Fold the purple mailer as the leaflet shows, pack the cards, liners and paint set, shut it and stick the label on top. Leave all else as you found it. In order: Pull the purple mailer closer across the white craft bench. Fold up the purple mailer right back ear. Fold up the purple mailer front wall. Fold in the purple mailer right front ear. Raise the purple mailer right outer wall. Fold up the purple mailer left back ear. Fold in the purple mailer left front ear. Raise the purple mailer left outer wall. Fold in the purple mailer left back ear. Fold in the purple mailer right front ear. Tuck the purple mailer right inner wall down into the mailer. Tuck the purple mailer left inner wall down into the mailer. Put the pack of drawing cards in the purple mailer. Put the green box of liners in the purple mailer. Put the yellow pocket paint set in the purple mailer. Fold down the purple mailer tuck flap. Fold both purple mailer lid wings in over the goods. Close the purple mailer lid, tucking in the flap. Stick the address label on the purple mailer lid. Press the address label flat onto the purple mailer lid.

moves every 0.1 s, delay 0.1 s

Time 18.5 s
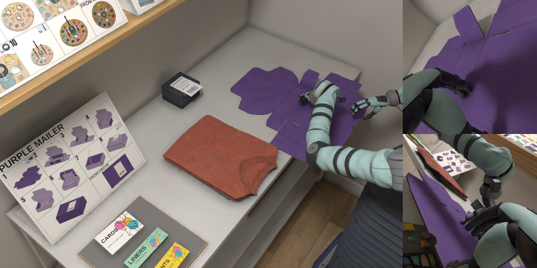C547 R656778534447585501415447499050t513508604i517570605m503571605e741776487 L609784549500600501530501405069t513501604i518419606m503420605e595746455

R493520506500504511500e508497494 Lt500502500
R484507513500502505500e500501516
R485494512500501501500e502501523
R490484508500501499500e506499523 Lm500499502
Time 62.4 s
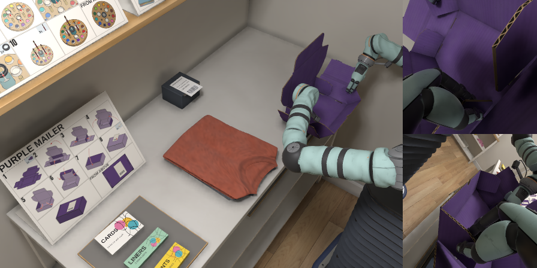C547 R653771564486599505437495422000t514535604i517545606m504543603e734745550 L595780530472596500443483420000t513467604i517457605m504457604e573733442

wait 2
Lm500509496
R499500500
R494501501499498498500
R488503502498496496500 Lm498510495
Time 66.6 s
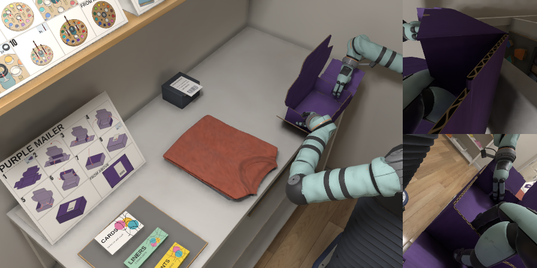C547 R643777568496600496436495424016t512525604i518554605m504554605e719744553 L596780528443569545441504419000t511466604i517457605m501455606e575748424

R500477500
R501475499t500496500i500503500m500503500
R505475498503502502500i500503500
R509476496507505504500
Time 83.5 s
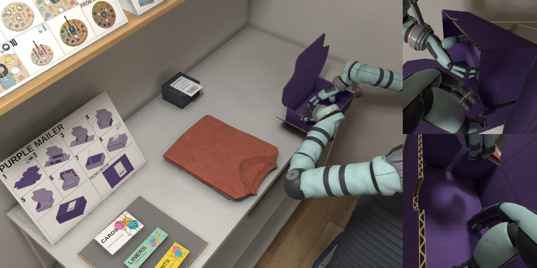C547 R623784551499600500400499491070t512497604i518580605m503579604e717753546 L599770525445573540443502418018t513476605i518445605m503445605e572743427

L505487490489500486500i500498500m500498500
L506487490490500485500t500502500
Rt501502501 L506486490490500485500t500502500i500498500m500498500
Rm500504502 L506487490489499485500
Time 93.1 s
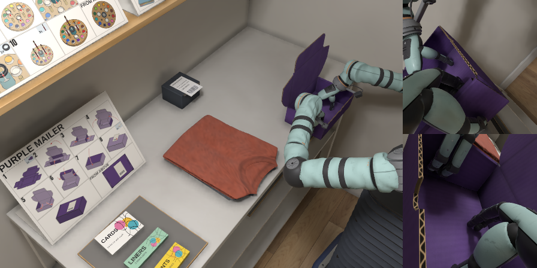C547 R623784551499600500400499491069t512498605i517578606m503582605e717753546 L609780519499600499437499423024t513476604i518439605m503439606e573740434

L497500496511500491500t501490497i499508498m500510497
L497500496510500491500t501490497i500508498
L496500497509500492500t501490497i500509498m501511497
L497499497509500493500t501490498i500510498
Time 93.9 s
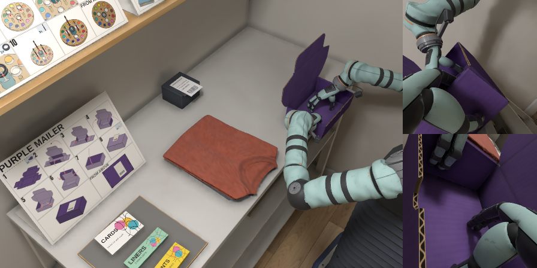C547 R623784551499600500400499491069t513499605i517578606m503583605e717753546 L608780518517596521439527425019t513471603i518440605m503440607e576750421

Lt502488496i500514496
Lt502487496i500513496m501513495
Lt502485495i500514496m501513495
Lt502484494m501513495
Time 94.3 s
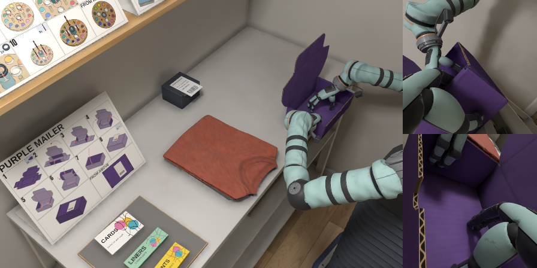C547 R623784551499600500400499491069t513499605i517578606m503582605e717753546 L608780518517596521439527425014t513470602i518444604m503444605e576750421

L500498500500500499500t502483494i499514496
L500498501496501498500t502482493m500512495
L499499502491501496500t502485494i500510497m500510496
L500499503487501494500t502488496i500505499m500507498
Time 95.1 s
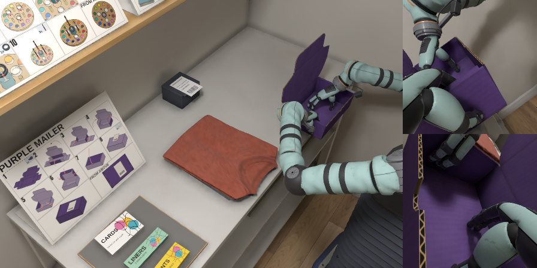C547 R623784551499600500400499491068t512499605i517578606m503582605e717753546 L607780518529595495439515422005t514468603i517450604m504451603e574744430

L500502503487501494500t501493497i500501499
L500505502491501495500t501491497i500502499m500504499
L500509502494500496500
L500512501495500496500t500492498i500502500
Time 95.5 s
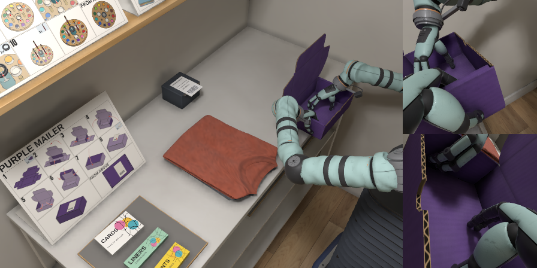C547 R623784551499600500400499491068t512499605i517578606m503582605e717753546 L607781518537591480439507421005t514469603i518450603m504451603e575740438

L500514500496500496500t499492498
L500514500t499490497m500503500
Rt501510501 Lt500493498m500501500
Ri501495500 Lt500498499i500500499m500499500
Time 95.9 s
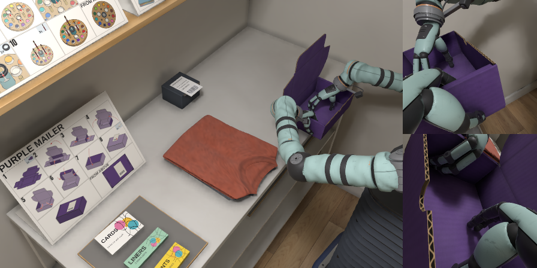C547 R623784551499600501400499491067t511501605i517578606m503582605e717753546 L607782518539589477438507421005t515470603i518451603m504452604e577740440

Rt502508500 Lt500500499i500499500
Lt500501500i500498500m500498500
Ri500497500 Lt500501500i500497501m500497500
Rt501506500i500498500 Lt499501500
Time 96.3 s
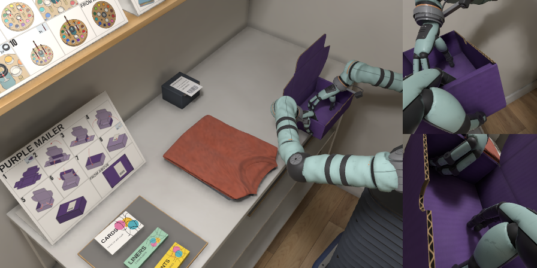C547 R623784551499600501400499491067t511500605i517577606m503582605e717753546 L607782519538590478439507421009t515472603i518450603m504451604e576740440

Rt501504501i500499500m500497500 Li500499500
Rt501503500i500501500 Li500501500
Rt501502500
Rt501501500
Rt501500501i501502500m501498501
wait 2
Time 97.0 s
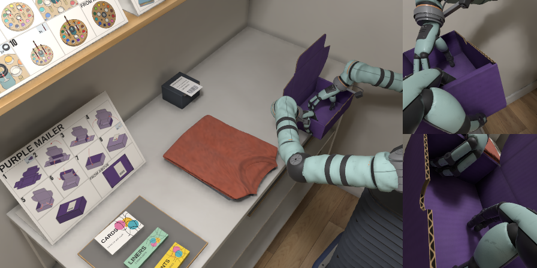C547 R623784551499600500400499491067t511500604i517577606m503582605e717753546 L607782519538590479439507421011t515473603i518450604m504449604e576741440

Rt501499500
Rt501500500
Rt501503500i500499500m500497500
hold
R501505501m500498500 L500509498497499498500m500499500
R501494501t501501500i500500501 L500504498499499501500t500501500
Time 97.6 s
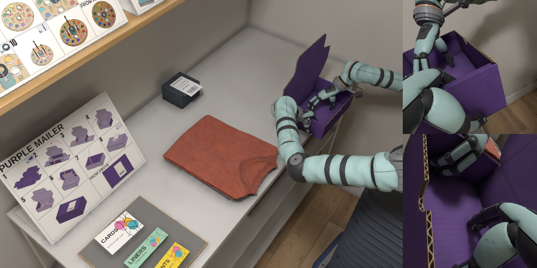C547 R623784551499600501400499491068t511500605i518579605m503581605e717753546 L607782519538590479439507421011t515473603i518450604m504449604e576741440

R501480501t501499500i500499500m500498501 L500498497502500503500i500499500
R500469499t501508500i500494500m500496500 L500491496504500506500t500502500m500498500
R501467497t500499499i500502499m500499500e495487509 L500485496506500509500t499503501i500496501m500496501
R502470497t500502499i500499499m500496500 L500485498507500511500t499504501i500495501
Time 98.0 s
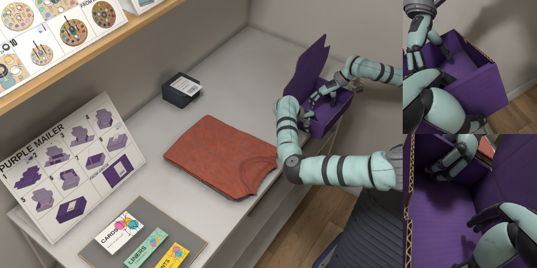C547 R623777552500600500400500491064t512501605i518577606m503579605e717749550 L606781519531594483439506421013t515474603i518449604m504447604e574740436

R502474499500499499500t500504500i500497500m500497500 L500488500507501512500i500495501m500497501
R503478502500496499500t500501500i500499500m500499500 L499489502507501513500t499502500m500498501
R507483505500492500500t500504500i500496500m500495500 L499490503507501513500i500498501
R512489509499487500500t500505500i500497500m500498500 L498491502506500511500t499501500
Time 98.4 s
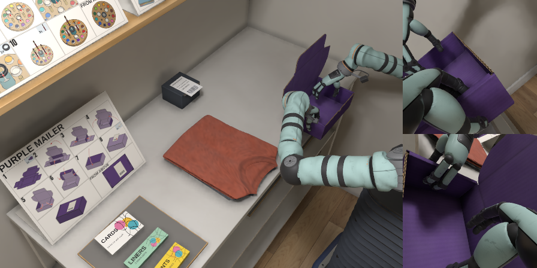C547 R624765551501600501401501488057t513506604i518574605m503576605e716743553 L605776519512599493437503422021t514478604i518444605m504444605e571737434

R515494511499483500500t501514499i500490500m500495500 L499493500505500508500i500499500
R516496511500481500500t500502500i500497500
R517496511500481500500t500502500i500496500m500495500
R516496512500482500500m500495500e501496502
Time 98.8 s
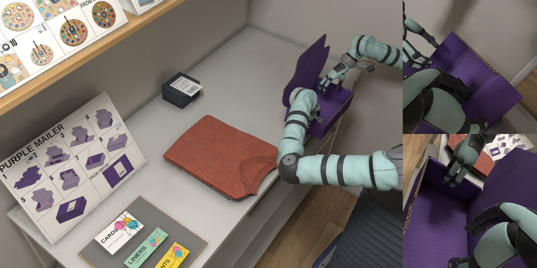C547 R630762556500600500407500464043t513514604i518568605m503572605e719739556 L604773520500600500437500422023t513479604i518443605m504443605e570735433

R516497512500482499500t500509499i500493499m500498500
R516497511500481499500t500499500i500499500
R516497511500481500500t500503500i500496500m500495500
R516498510500482500500m500495500
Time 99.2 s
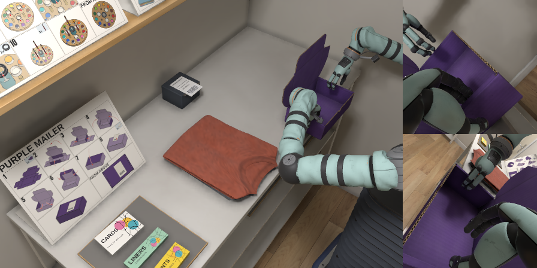C547 R637761562500600500421500439038t513516604i518564605m503568605e720736557 L604773520500600500437500423023t513479604i518443605m504443605e570735433

R514503509500485499500t500504500i500495500
R509514506500490499500m500495500
R504524502t500507499i500495499m500498500
R501527499t500499500i500499500m501500500
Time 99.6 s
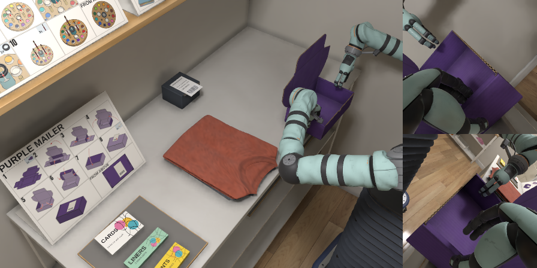C547 R642764566500600500436500423032t513517604i518561605m503563605e720735558 L604773520500600500437500423023t513479604i518443605m504443605e570735433

R501523498t500502500i500498500m500496500
R501512499501499500500t501512498i500492499m500495499
Rt500499500i500501500m500500501
Rt500501500i500499500m500499500
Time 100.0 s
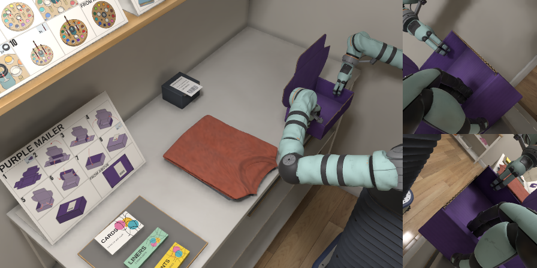C547 R643773567500600500437500422025t513521604i518558605m503559605e720740556 L604773520500600500437500423023t513479604i518443605m504443605e570735433

Rt500509498i500494499m500495499 Lt500496500i500503500m500504500
Rt500501501i500498501m500496500 Lt500495500i500504500m500505500
Rt500502501i500497501m500495500
Rt500499502i500498501m500496501 Lt500496500i500504500m500505500
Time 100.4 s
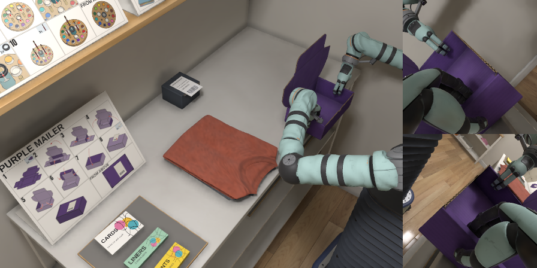C547 R643773567500600500437500422014t513528603i518553604m503555604e720740556 L604773520500600500437500423018t513476604i518445605m504446605e570735433

Rt500502500i500495500m500495500 Lt500496500i500504500m500505500
Rt500504500i500494500m500495500 Lt500496500i500504500m500505500
Rt500505500i500494500m500495500 Lt500496500i500504500m500505500
Ri500499499m500495500 Lt500496500i500504500m500500499
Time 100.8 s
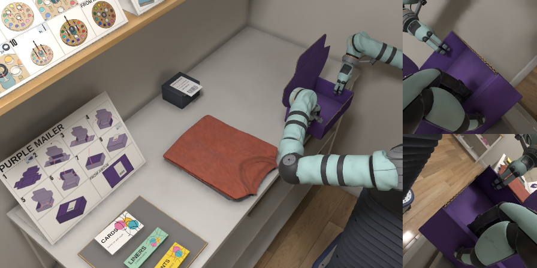C547 R643773567500600500437500422011t513527604i518550606m503551605e720740556 L604773520500600500437500423009t513472604i518449605m504450606e570735433

Rt500504500i500500499m500500499 Lt500501500i500504500m500500499
Rt501512496i499489496m500496498 Lt501490497i500506498m500505498
Rt503525488i498479492m501491495 Lt502476489i499515493m500511496
Rt505535478i498471485m501485492 Lt505465479i498522487m500515493
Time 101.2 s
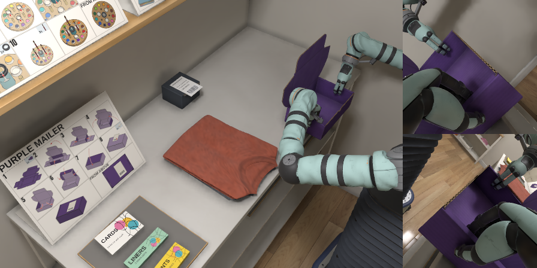C547 R643773567500600500437500422007t513531605i518550605m503550605e720740556 L604773520500600500437501423007t513471605i518451606m504451605e570735433

Rm501486493 Lt505465479i498522488
Rt504535478 Lt505465479i498522488m502515493
hold
hold
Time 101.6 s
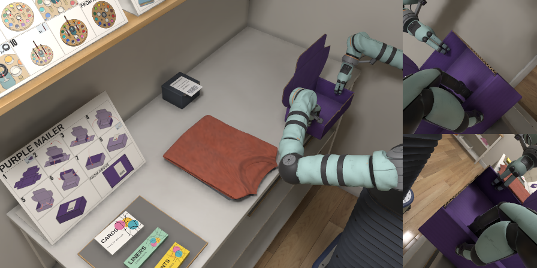C547 R643773567500600500437500422003t514532604i518548606m506548605e720740556 L604773520501600500437501423003t512469604i518453604m500453605e570735433

Lm504515492
hold
hold
hold
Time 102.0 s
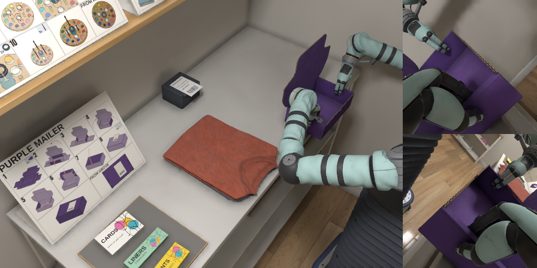C547 R643773567500600500437500422003t513532604i518548606m506548605e720740555 L604773520500600500437501423003t514468604i518453605m506452606e570735433

hold
hold
L501498498
L501497497
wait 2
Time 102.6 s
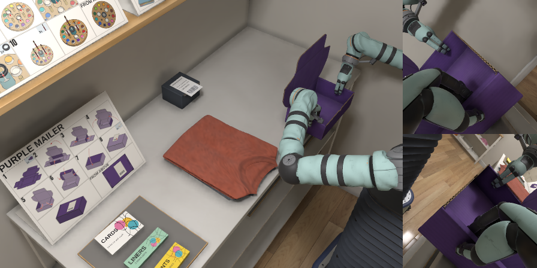C547 R643773567500600500437500422003t513532604i518548606m506548605e720740556 L605773520500600500437501422003t514468604i518453605m507453606e570735433

hold
R500494499e500491502 L500494499500500501500e500494501
R500486499e503475505 L500487499e499481501
R501482499e503466505 L501482498e500472500
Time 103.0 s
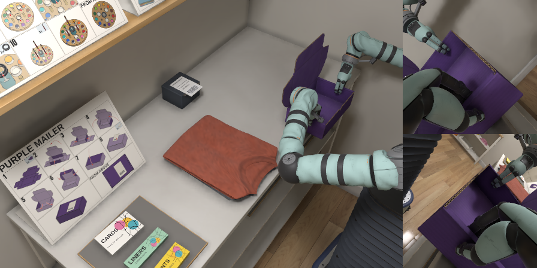C547 R642772567500600500437500422003t513532604i518548606m506548605e720738556 L605772520500600500437500422003t514469604i518453605m507453606e569734433

R501483498e501469502 L501483498e502473500
R501490498t506534479m498486493e499480501 L500490498e502482501
R500497499e498491501 Le501493502
hold
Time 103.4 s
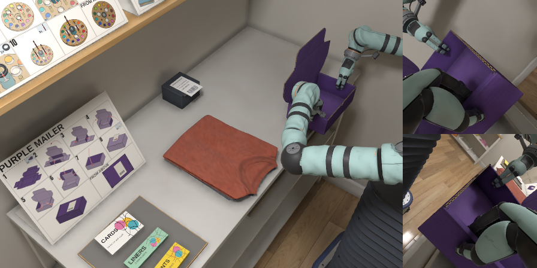C547 R643766566500600500437500422003t513532604i518548606m502548605e721726557 L605766520500600500437500422003t514468604i518453605m507453606e569723433

Rt507535478m504489494
R501498500 L500498499
L501498498
Ri498473485m502487494 B501504499
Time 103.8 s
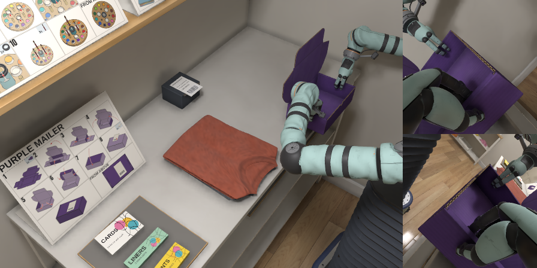C547 R642767567500600500438500422003t513532604i518547606m502548605e721725558 L604767520500600500437500422003t514468604i518453605m507453606e569723433

B505514496
B510527492
L494500496500500499500 B515539489
B518548487
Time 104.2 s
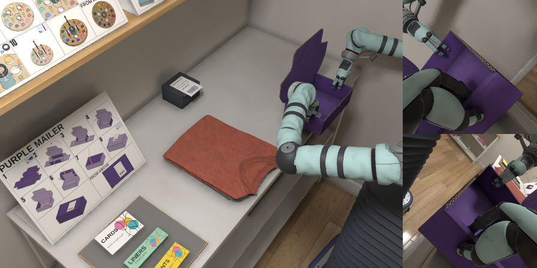C547 R638767564500600500436500423003t513532604i518547606m500548605e717725554 L599766518499600500436500424003t514468604i518453605m507453606e563723431

L496499497 B519552486
R501498499 B519552486
R504498500500501500500 B517546487
Rt506535478m504487493 B514537489
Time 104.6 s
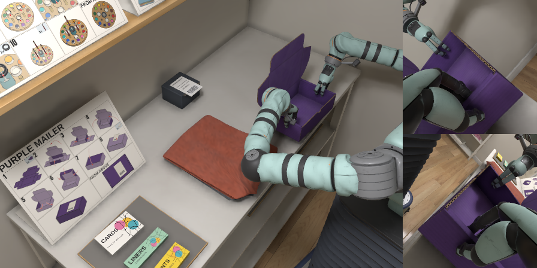C547 R619767555501600500433501426003t513532604i518547606m500548605e700725544 L579767511500600500432501426003t514468604i518453605m507453606e542723427

Lt505465479m498516491 B509524493
B504510497
hold
Lm502514492
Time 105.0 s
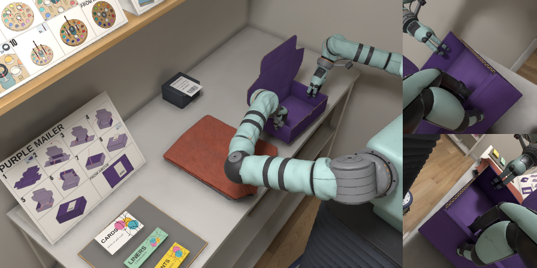C547 R613767553501600500431501427003t512532604i518547606m501548605e692725538 L572767509500600500431501428003t513468604i518453605m501453606e531723426

hold
hold
hold
R491500502500503500500 L487501506500503500500
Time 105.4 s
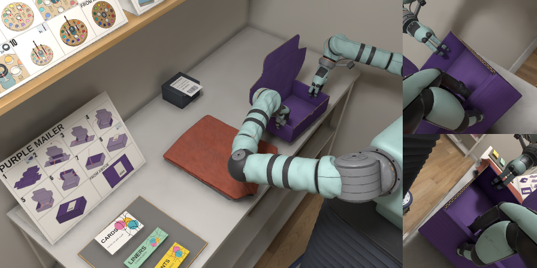C547 R614767553501600500431500427003t512532604i518547606m501548605e692725538 L573767510500600500431500428003t513468604i518453605m501453605e531723426

R486502506500506500500 L478503515500506500500
R484505507501508500500 L474506519500507500500
R484508507501507500500 L475508518501506500500
R490511503501504500500 L484511510501503500500
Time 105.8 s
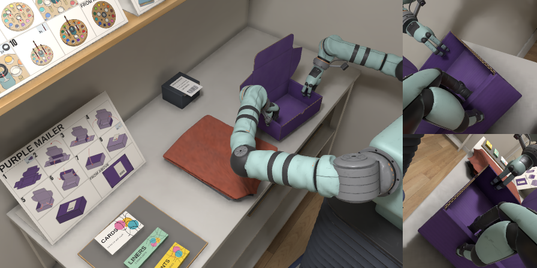C547 R608769556501600499425500434003t512531604i518547606m501547605e687726538 L563769517501600500425500434003t513469604i518453605m501453605e533723430

R497511500 L495511502
R500505498 L500506498
R501500498
L500499498500500501500
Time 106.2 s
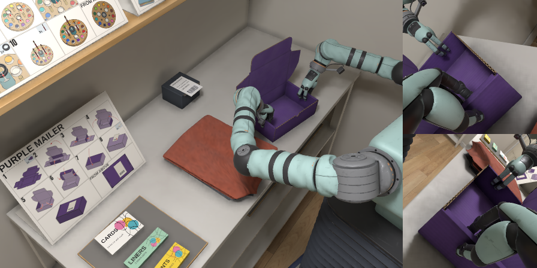C547 R606773557501600500424501435003t512531604i518547606m501547605e685728537 L561773518501600500423501436003t513469604i518453605m501453605e536725433

hold
L500499499
Lt505466480i499515492m503511494
Lt502482493i499503498m503505498
Rt505535478m503487492 Lt499510503i501473501m501486501
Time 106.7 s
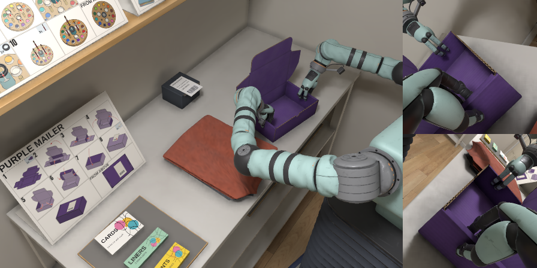C547 R606773557501600500424501435003t512531604i518547606m501547605e685728537 L561773518500600500423500436003t513468604i518453605m501453605e536725433

Lt498544498i500450493m500458497
Lt500557490i500443487m499444489
Lt499549487i499461486m501451485
Lt500529486i498482490
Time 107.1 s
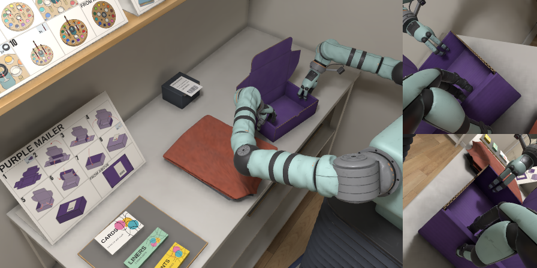C547 R606774557501600500424501435003t512531604i518546605m500547604e685728537 L560774518500600500423500436073t512500606i519410602m502418605e536725433

Lt501514490i499493494
Lm501496497
Lt501503497
L500491499t500502498
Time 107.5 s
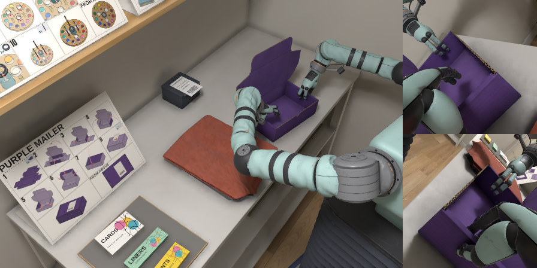C547 R606773557501600500424501435003t512531604i518546605m501547604e685728537 L560774518500600500423500436080t513530591i518391591m503390592e536725433

L500478499
L497469495500498500500
L490464489500496500500
L480472481500492500500t500499501i500501501m500501501
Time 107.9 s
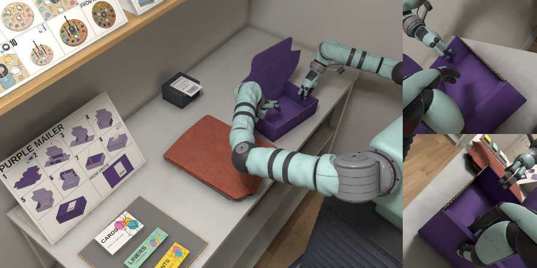C547 R606774557501600500424501435003t512531604i518546605m501547604e685728537 L560766518500600500424500435080t513531589i518390590m504390591e533721432

L469488472500488499500
L463499466500485499500
L461503464500484500500t500495503i500503502m500502501
L461503464499484500500t500499500i500501500m500501500
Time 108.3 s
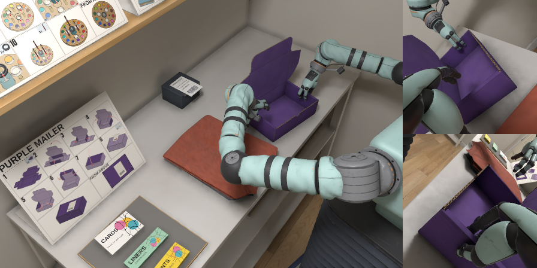C547 R606774557501600500424501435003t512531604i518546605m501547604e685728537 L548759507500600501437501423080t513530590i518391591m504391592e525718417

L462502465499484499500t500496503i500503502m500503501
L462502465500484500500t500501500i500499500m500501500
L462503465500485500500t500496503i500503502m500502501
L462503465499485500500t500501500i500499500m500499500
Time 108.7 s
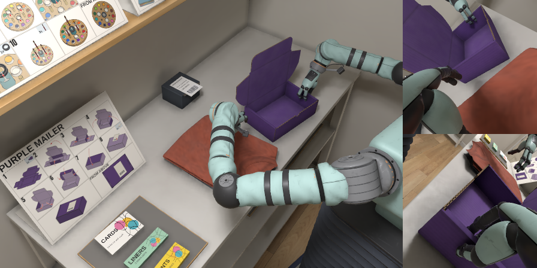C547 R606774557501600500424501435003t512531604i518546605m501547604e685728537 L530761491500600501458501409080t513527592i518393592m504393593e520716398

L462503465499484500500t500496503i500503502m500501501
L462503465500484500500t500501500i500500501m500500501
L462503465500484500500t500498502i500503502m500501501
L462502465500484500500t500493504i500506503m500503501
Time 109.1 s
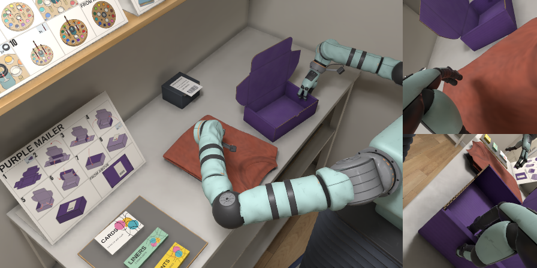C547 R606774557501600500424501435003t512531604i518546605m501547604e685728537 L513763476501600501481501402080t513525594i518394593m504393593e520712381

L462502465499484500500t500500499i500501501m500500501
L462503465499484501500t500497502i500503502m500502501
L462503465500484501500t500503498i500498499m500500501
L463502465500484500500t500501499i500501500
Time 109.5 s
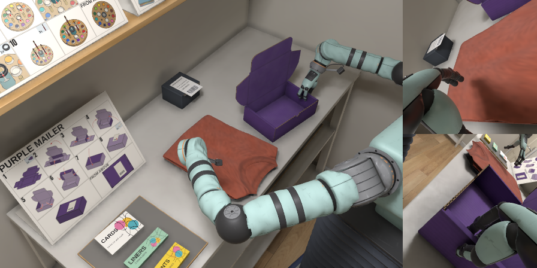C547 R606773557501600500424501435003t512531604i518546605m501547604e685728537 L496765460501600500505500400080t513523595i518397595m504394595e522708370

L462502465499484500500t500494503i500505502m500503501
L462502465499484501500t500501500i500499499m500500501e503492490
Rt505536478m504486493 L463503465500485501500t500496503i500503502m500502501e502494493
L463502465500485501500t500504498i500498500
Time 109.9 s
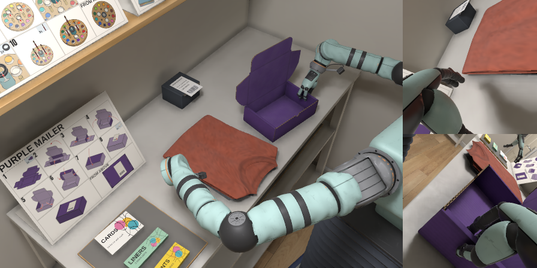C547 R606773557501600500424501435003t512531604i518546605m501547604e685728537 L479766444501600500530500405080t513521597i518400596m504396596e524704363

L463502465500484500500t500499500m500502501
L463503466499484500500t500492504i500505502m500504502
L462503466499484501500t499500500i500501500m500499500
L463502466500484501500t500495502i500504502m500502501
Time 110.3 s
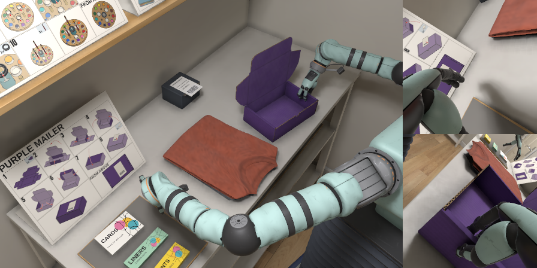C547 R606773557501600500424501435003t512531604i518546605m500546605e685728537 L462768429501600500552500414080t513521597i518399597m504398597e524704362

L465502467500484501500t500504498i500498499m500500501
L467502469499485501500t500499500i500498499m500501500
L469502472499487501500t500494503i500502501m500502501
L478501480499491501500t500501500i500498499m499500500
